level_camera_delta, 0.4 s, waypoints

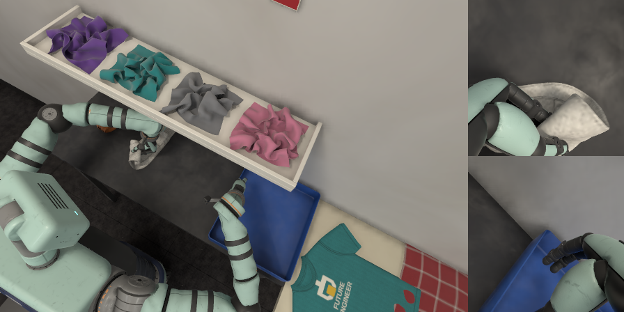R 108 870 294, 3 100 8, 46 -9 88, 68, tips 12 -1 105, 18 79 105, 3 79 105. L -277 915 460, -81 57 -12, -57 -82 -9, 7, tips 12 -23 106, 18 -43 106, 4 -43 106. Base. Camera 1776, 10 89 45, 99 -12 0

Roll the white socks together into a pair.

R500500500500500500500t500500500i500500500m500500500 L488500498500500500493t501488497i499506498m500504498 B507490500
